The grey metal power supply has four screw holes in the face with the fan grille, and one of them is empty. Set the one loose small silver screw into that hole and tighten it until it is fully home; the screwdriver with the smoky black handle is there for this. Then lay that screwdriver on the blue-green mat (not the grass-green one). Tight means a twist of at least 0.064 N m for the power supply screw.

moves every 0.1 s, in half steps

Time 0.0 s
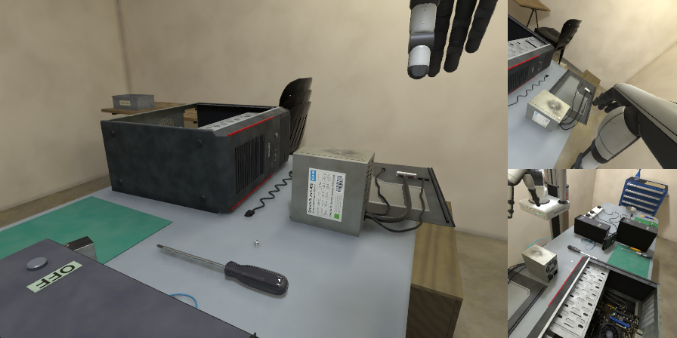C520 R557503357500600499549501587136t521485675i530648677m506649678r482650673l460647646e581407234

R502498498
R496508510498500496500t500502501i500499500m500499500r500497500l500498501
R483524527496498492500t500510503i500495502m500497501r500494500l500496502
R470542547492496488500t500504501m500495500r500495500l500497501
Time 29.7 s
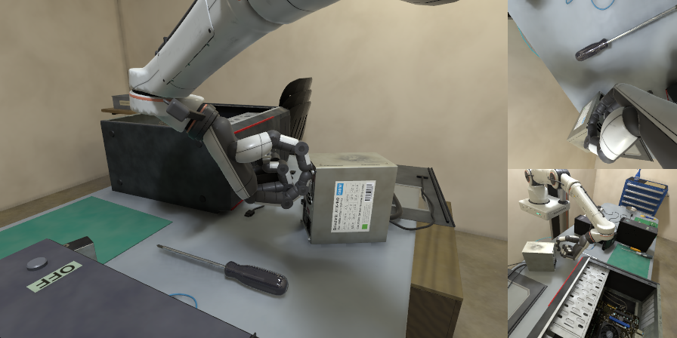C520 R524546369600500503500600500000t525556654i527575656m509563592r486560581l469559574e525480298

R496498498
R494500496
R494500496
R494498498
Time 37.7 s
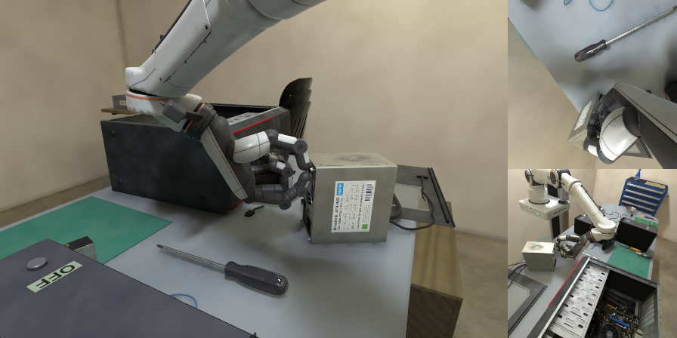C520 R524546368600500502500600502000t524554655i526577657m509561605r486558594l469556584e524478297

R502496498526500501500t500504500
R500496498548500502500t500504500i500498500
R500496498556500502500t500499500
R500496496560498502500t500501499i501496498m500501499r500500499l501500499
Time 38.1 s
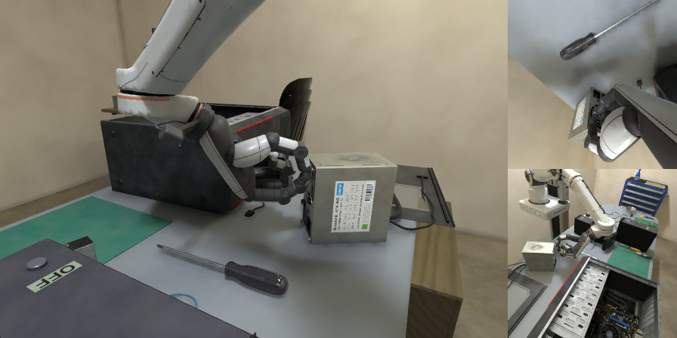C520 R524546368600499502500595531000t524557655i526576658m509561605r486558594l469556584e524468293

R502496498568498502500t500503497i501494496m500500496r500500496l501500496
R500496498572498502500t501505497i502493496m500500495l501501496
R500494496578498503500i501493496m500500495r500500496l501501496
R500494494588498503500m500500495r500500496l501501497
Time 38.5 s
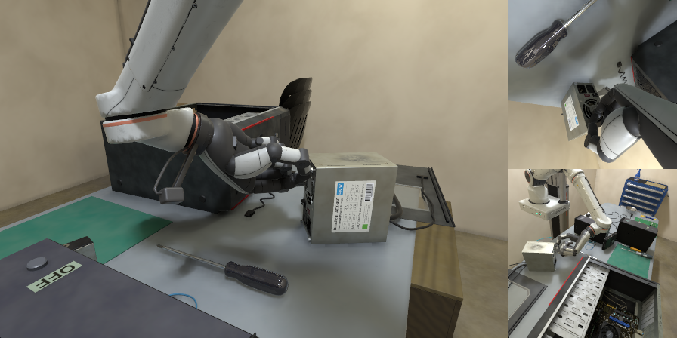C520 R524546368600500502499566575000t525558653i527575657m509562600r486557590l470557580e523460287

R500494496594498501500m500500496r500500496l501501497
R500496496600500501500m500500496r500501496l500501497
R498498496590500499500m500500496r500501496l500501497
R498502496552498498500t500501500i500497499m500500496r500501496l500501497
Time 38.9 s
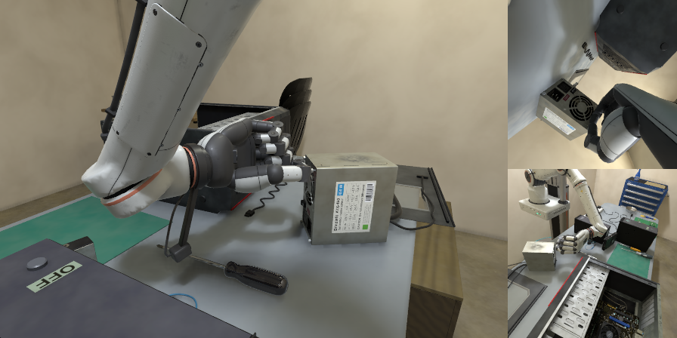C520 R524545368600502502498501600000t525558653i527574656m509562594r486558585l470558576e518465285

Rt500499500i500499499m500501497
R504500498502500496500m500501500r499501499l500499500
Rm500500503r499501501l500499502
R502498500r500500502l500499503
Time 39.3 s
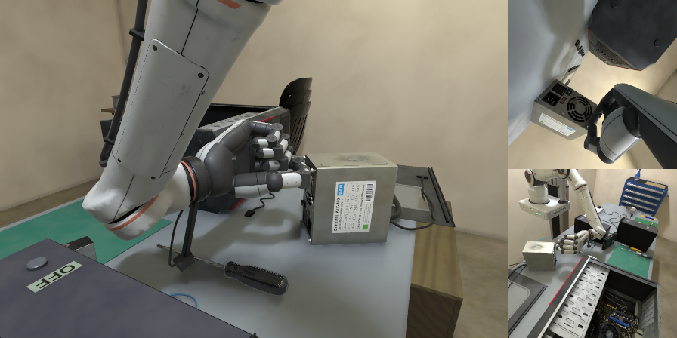C520 R524545367600500503497493600000t524556653i527574656m509562593r486559583l469558575e517467286

Rm500500503r500500502
R502498498502500500500t500498501i500502500m500500503r500499503l501500502
R502498498490500500500t500497501i500505500m499501505r500497505l500500502
R502498500448500498500t500491501i499512500m499501506r500497505l501497505
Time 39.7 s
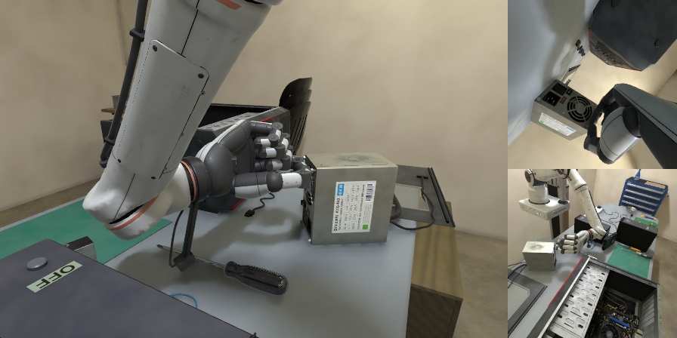C520 R524545367600500503497496600000t524555654i527577656m509562597r486557587l469557578e517467286

R502498502412500499500m500502505r500498504l501497505
R502498500404500501500m500500503r500500503
R500498500406500501500m500500502r500501502l501500502
R500498500414500503500m500499502r500501502l500501502
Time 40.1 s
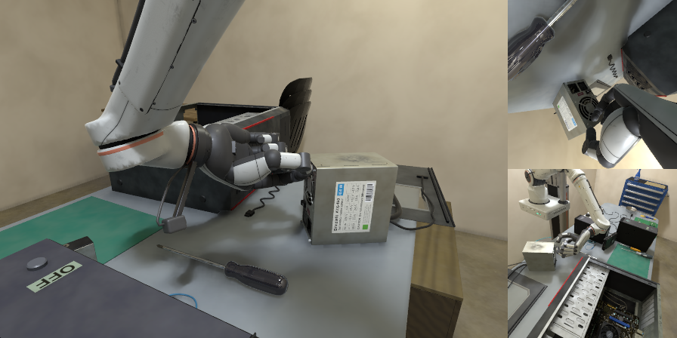C520 R524545368600498503499560580007t524547654i526587656m509563603r486556592l470554583e522460287

R502498500420500503500m500499502r500501502
R504498500426500502500
R504500500434502502500m500499501
R502500498444502500500
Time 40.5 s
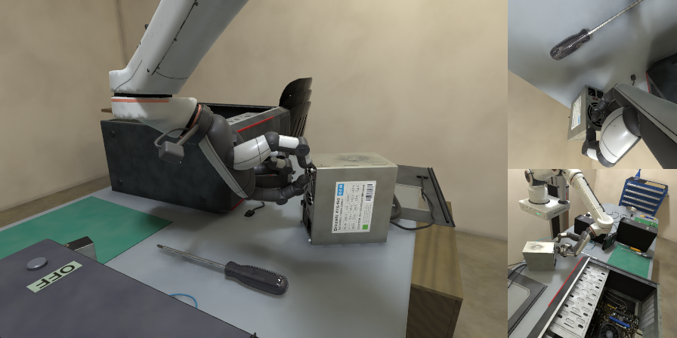C520 R523546368600500504499594535006t524547654i526587657m509562605r486557594l469555585e524465292

R502498498446502498500
R504500498448502498500
R504500498468502499500
hold
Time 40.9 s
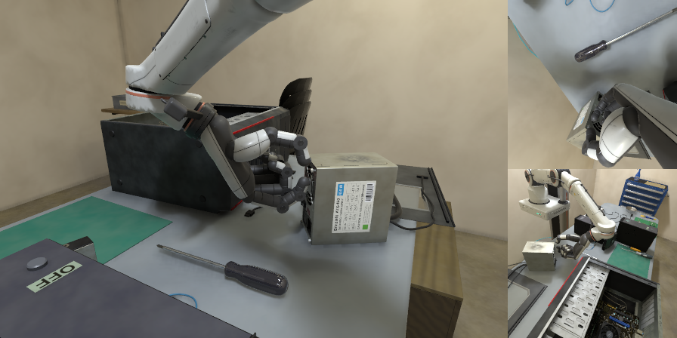C520 R523546368600501504499600500006t524547655i526587657m509562605r486557594l469555585e525478297

R502498496500502498500
hold
hold
hold
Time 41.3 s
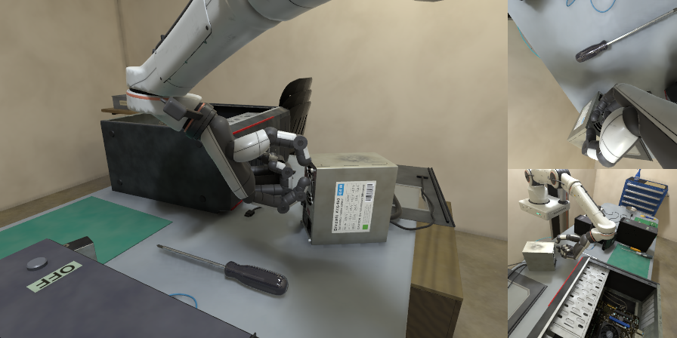C520 R523546368600500503500600500006t524547655i526587657m509562605r486557594l469555585e524479298

R502498494t500505500i500496500
R502498492502500500500
Ri500496500
R502498496504500500500t500503500i500496500
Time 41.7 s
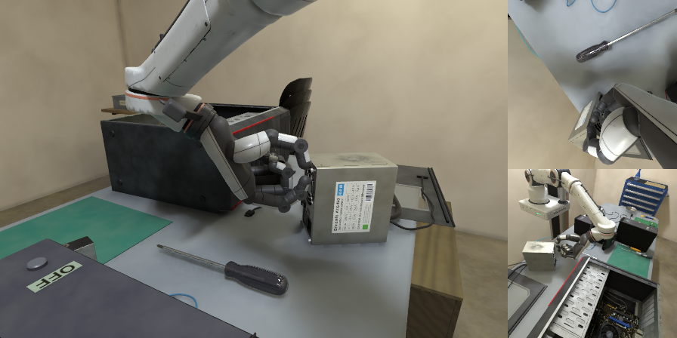C520 R524546367600500503500600501000t524551655i526583657m509561605r486557594l469555585e524478297

Ri500496500
R502498498506500500500t500503500i501496500
R502498498526500501500t500503500i501496500
R502496498548500502500t500504500i501496500
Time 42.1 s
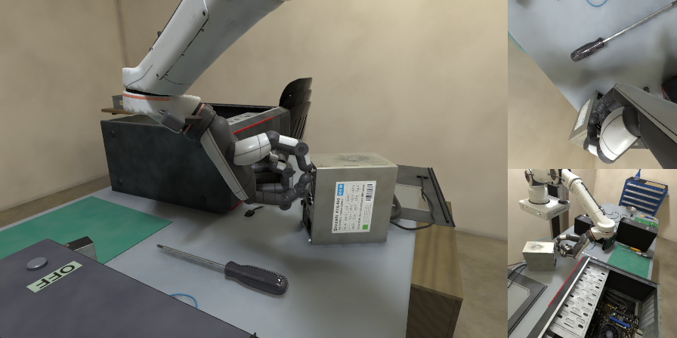C520 R524546367600499502500599515000t524555655i527578657m509561605r486557594l469555585e524474296

R500494498558500502500t500499500i500496500
R500496498562500502500t500501499i499499499r500500499
R500498498570498502500t500504498i500496498m500500497r500501497l501501497
R500496496574498502500t501507497i501495496m500500495r500500496l501501496
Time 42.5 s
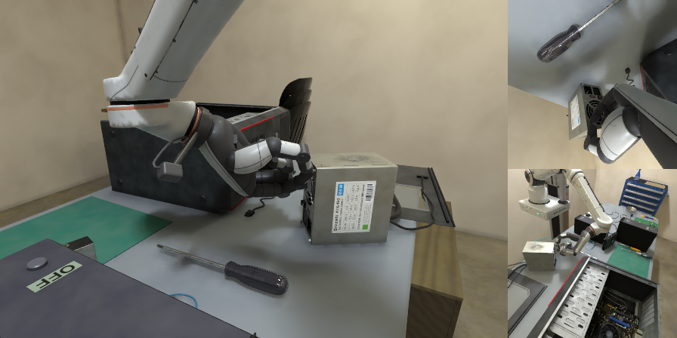C520 R524546367600500502499579561000t524555655i526577657m509562603r486557592l470556583e524462290

R500496496580498503500i501494497r500500496
R500498496586498501500m500500495r500500496l501501496
R500498496594498501500m500500496r500500496
R500498496602500499500t501506497m500500496r500501496l501501497
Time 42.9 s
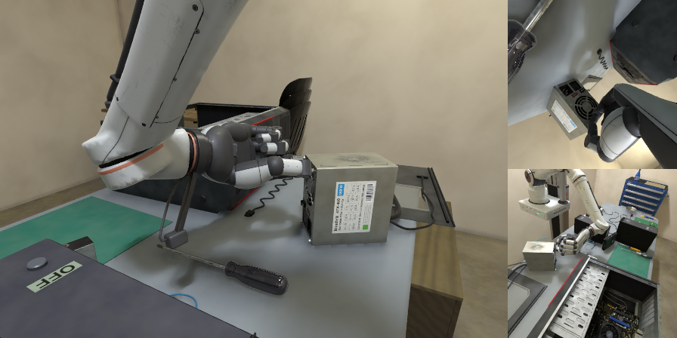C520 R524545367600501502498524597000t525559653i526576656m509562597r486557587l470557578e520460285

R500498496590500499500t500501500i501497499m500500499r500500499l500500499
R498500496552498498500t500497501i500501500m500500503r500500503l500499502
R500500498500498496500t499492501i499506500m500500507r499501505
R502500500444500494500t500492501i499508500m499500507r499500506l500499502
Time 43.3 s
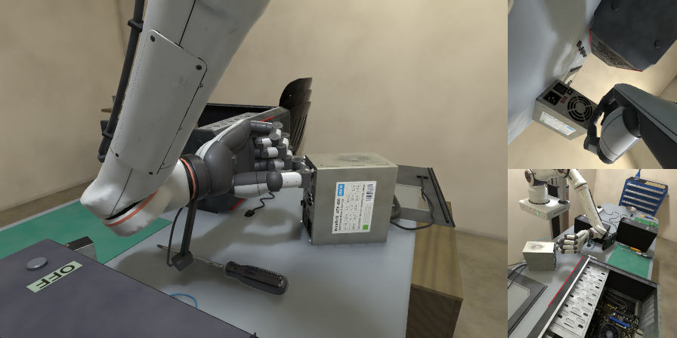C520 R524545367600500503497502600000t524553654i526579656m509561601r486558590l470556580e517466285

R504498502408500497500i499506500m499500503r500500503l500500502
R502498502402500501500m500500503r500500503l500500502
R502498500406500501500t500499500r500500502l500500502
R502498500416500501500l500500503
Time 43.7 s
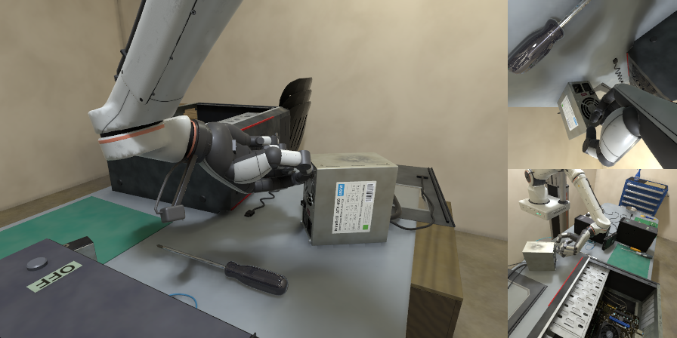C520 R524546367600498503499568573002t525549655i525584657m509561605r486557593l469556582e522460287

R502498500424500504500
R502498500426500504500t500504500i500497500l501499502
R502498498434502502500t500505500i501495500
R502498498442502500500t500505500
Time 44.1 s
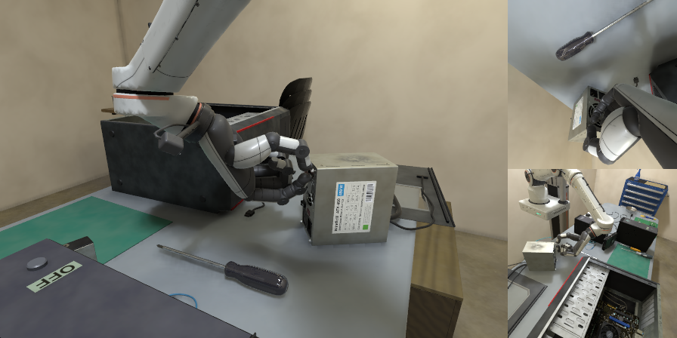C520 R523546367600500503499596528000t525553655i526581657m509561605r486557594l470555585e524465292

R502500498444502498500t500504500i501495500
R504500498450502498500t500503500i500495500
R504500496472502499500t500503500i500495500
R504498496494502498500t500504500
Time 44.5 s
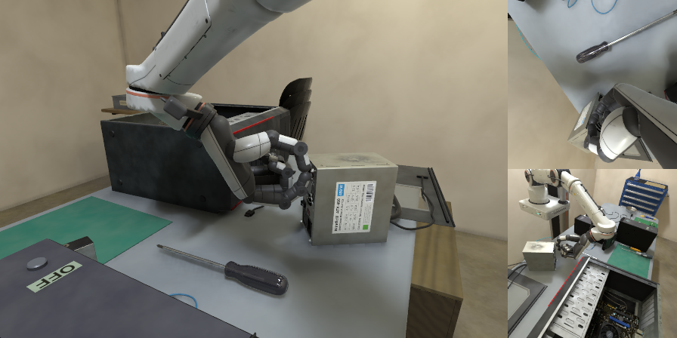C520 R523546367600501503499600500000t525557655i526576657m509561605r486557594l470555585e525477297

Rt500501499i500498499
R502500498504500498500t500502498i500497498m500501497r500500497l500501497
R502498498504500500500m500500496r500500496l501500496
R502498496510500500500t500502499m500500495r500500496l501501496
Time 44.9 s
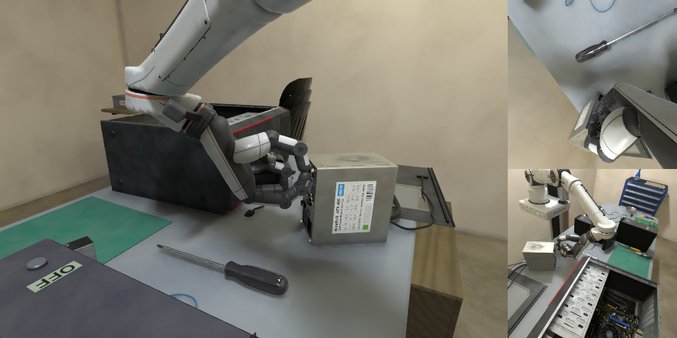C520 R524546367600500503500600503000t524557654i526575656m509562602r486557591l470556581e524477297

R502498498530500501500m500500496r500501496l500501497
R502496498550500502500m500500496l500501498
R500494498558500502500r500501497l500500498
R500496496562500502500i500498499
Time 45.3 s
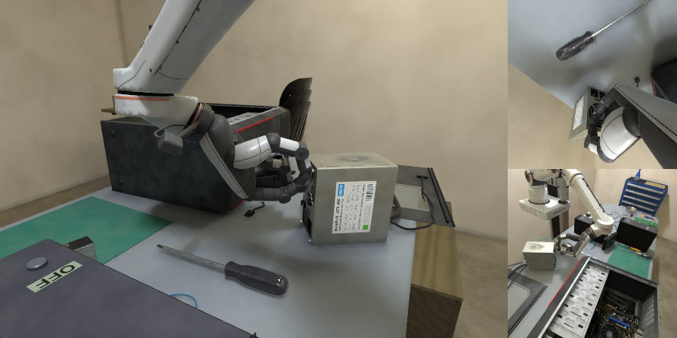C520 R524546367600499502500592539000t524557654i527575656m510562598r486558587l469557578e524466293

R502496498570498502500
R500496498574498502500
R500498498580498503500m499501499
R500498498588498501500
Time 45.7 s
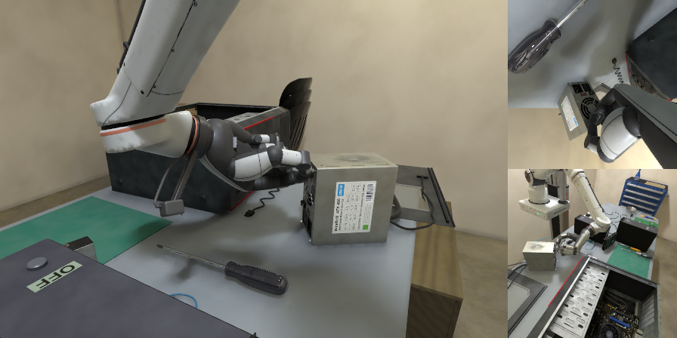C520 R524545367600501502498556583000t524557654i527575656m509562597r486558586l469556578e523459287

R500496496594500499500
R500498496600500499500t500501499
R500500496584498499500i500499500m500500501
R500502496548498498500t500497500i500504500m500500503r500500503l501500502
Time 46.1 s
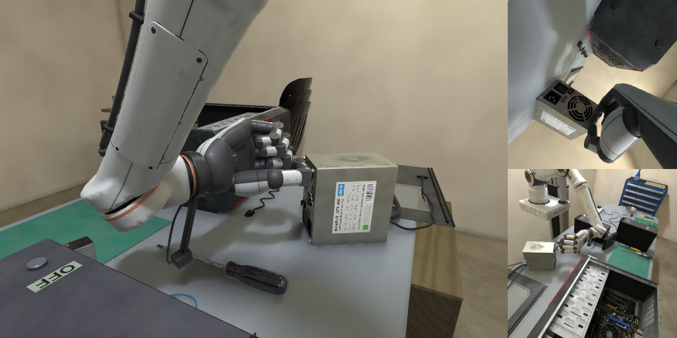C520 R524545367600502503497494600000t524557654i526575657m509563597r486558586l469556578e518465285

R502500498494500496500t500496500i500506500m500501505r500499506l501499505
R504500500438502494500t500490501i499512500m499502505r500499507l500499506
R504498502406500497500m500500503r500500503l500499503
R502498502402500501500t500495500m500500502r500500502l500500502
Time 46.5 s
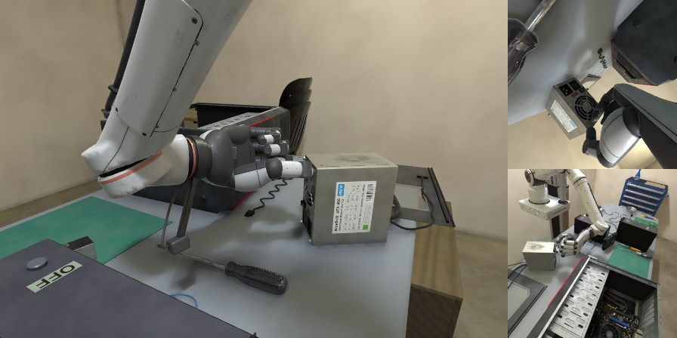C520 R524545367600498502498541591006t524547655i526587657m509563603r486557593l470555584e520461285

R500498500410500503500m500499502
R500498500416500503500m500499502
R502498498424500502500
R504498500428500502500m500499501
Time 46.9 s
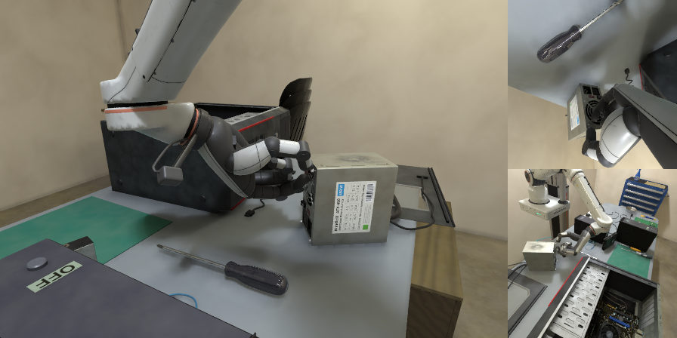C520 R524546367600499503499587550007t524547654i526588657m509562605r486557594l470555585e523461289

R502498498434502502500
R502498498442502500500
R504500498444502498500
R504500498452502498500
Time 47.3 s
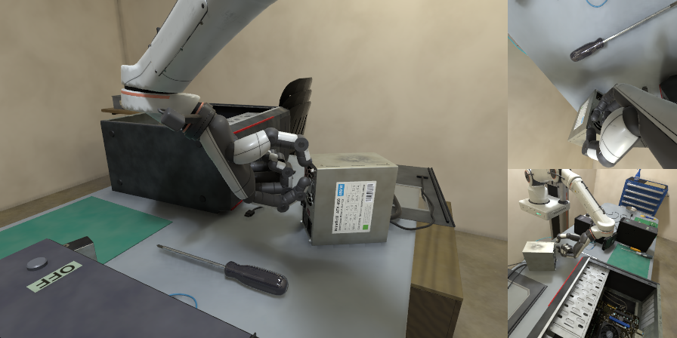C520 R524546367600501503499600507006t524547654i526588657m509562605r486557594l470555585e524472295

R504500498474502499500
R504498496492502498500
hold
hold
